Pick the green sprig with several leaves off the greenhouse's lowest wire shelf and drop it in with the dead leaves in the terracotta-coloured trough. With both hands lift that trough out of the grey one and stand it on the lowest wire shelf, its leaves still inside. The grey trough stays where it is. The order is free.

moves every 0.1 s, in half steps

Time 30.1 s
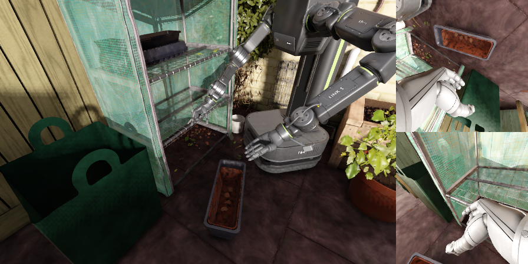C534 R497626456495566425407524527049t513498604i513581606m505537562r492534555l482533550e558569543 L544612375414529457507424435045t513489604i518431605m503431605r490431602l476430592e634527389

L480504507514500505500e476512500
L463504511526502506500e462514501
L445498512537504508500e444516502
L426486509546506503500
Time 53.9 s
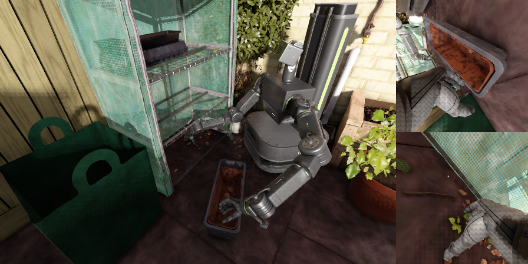C534 R472730551506599509418500558061t512490603i513589604m505537566r492534560l482532556e560675558 L522689366422559480496463407045t513490604i518431605m503431605r490431602l476430592e609621391

Rr500500495l501500496
Rt500504501i500491500l500501498
R500500502498504502500t500508500i500485492
R498502502496508502500t500511496i500484487
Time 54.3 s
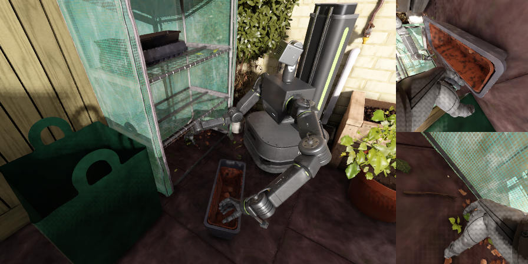C534 R472730551506599509419500558051t513494604i513578603m505537563r492534556l482533550e560675558 L521689366422559480496463407045t513490604i518431605m503431605r490431602l476430592e609621391

R496504504494512504500t500512490i500491488
R494506506492516507500t500511487
R492508507491520509500t500510497i500494498m500500499l500500499
R491510509491524511500t500499500i500499500m501500500l500499500
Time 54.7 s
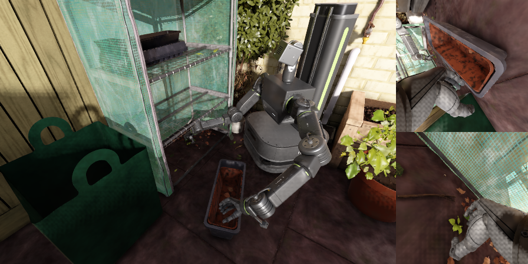C534 R471731552503600504424500564031t513509594i513568591m505537562r492534556l482533550e560674558 L522689366422559480496463407045t513490604i518431605m503431605r490431602l476430592e609621391

R491510509489526511500t500501497
R491510509489526511500t500510496i501492498m500500499r500500499l500500499
R492510507489524511500t500498499i500502500m499500500r500501500l501500500
R492508507493520509500t500498499i500503501r500500501
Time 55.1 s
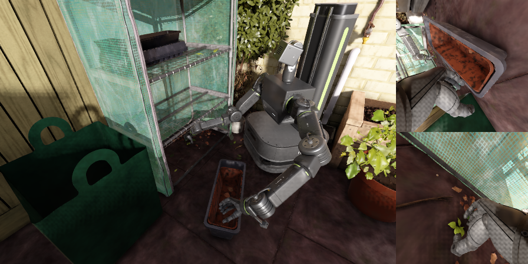C534 R470733553498600498433500575024t513513592i514563590m505537562r492534555l482533549e558673557 L522689366422559480496463407045t513490604i518431605m503431605r490431602l476430592e609621391

R494506504494516506500i499506501m500500501r500500501l500500501
R496504504496510504500t500500498
R498502502496506502500t500500499
hold
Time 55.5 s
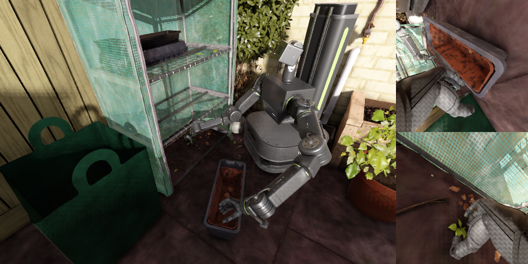C534 R469733553495600496439500579031t513510591i513569591m505537563r492534556l482533550e557671557 L522689366422559480496463407045t513490604i518431605m503431605r490431602l476430592e609621391

hold
hold
R500504502
R500510506
R500516506
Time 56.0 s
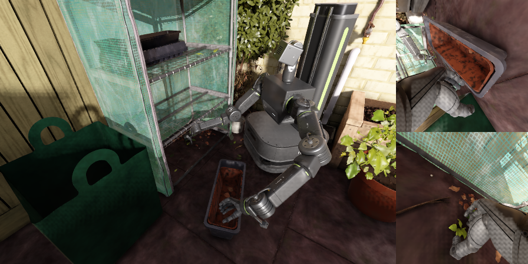C534 R468734554494600495439500579031t513510591i513569591m505537563r492534556l482533550e557671557 L522689366422559480496463407045t513490604i518431605m503431605r490431602l476430592e609621391

R500516504
R500516502
R500516502
hold
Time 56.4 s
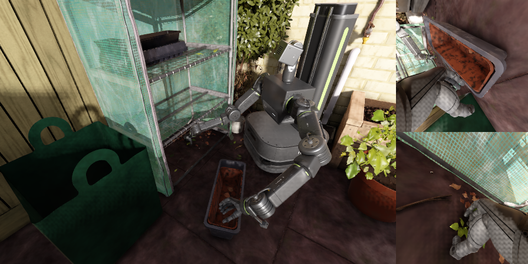C534 R468737554494600495439500579031t513510591i513569591m505537563r492534556l482533550e556670557 L522689366422559480496463407045t513490604i518431605m503431605r490431602l476430592e609621391

hold
hold
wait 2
R502502500
R500504500
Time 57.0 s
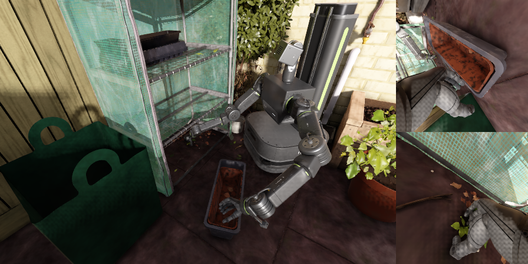C534 R468738554494600495439500579031t513510591i513569591m505537563r492534556l482533550e555669556 L522689366422559480496463407045t513490604i518431605m503431605r490431602l476430592e609621391

R500506500
R500506500
R500506500
R502508500
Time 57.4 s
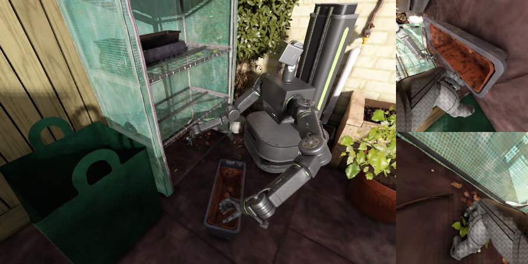C534 R468738554494600495439500579031t512509591i513569591m505537563r492534556l482533550e554668556 L522689366422559480496463407045t513490604i518431605m503431605r490431602l476430592e609621391

R502510500
hold
Rt502500500
hold
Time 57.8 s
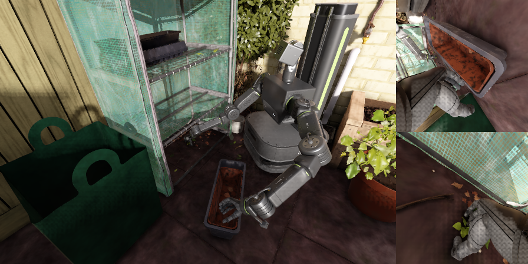C534 R468739554495600495439501579031t511510591i513569591m505537563r492534556l482533550e553667556 L522689366422559480496463407045t513490604i518431605m503431605r490431602l476430592e608621391

Rt503500500
hold
Rt504500500
Ri500499500
R504508502
R504506502t505500500
R504504502i500499501
R504502502i500500501
